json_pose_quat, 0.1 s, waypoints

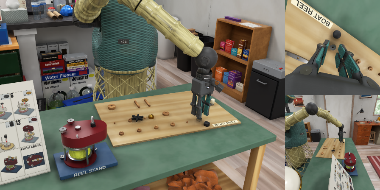R 681 332 57, 0 0 -100, 55 -84 0, 30. Camera 1755 49 631, -91 3 -42, 3 100 2
{"arm": {"position": [0.681, 0.332, 0.057], "rotation": [0.000, 0.958, 0.286, 0.001], "gripper": 0.030}}

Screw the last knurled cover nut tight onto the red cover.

{"arm": {"position": [0.682, 0.332, 0.042]}}
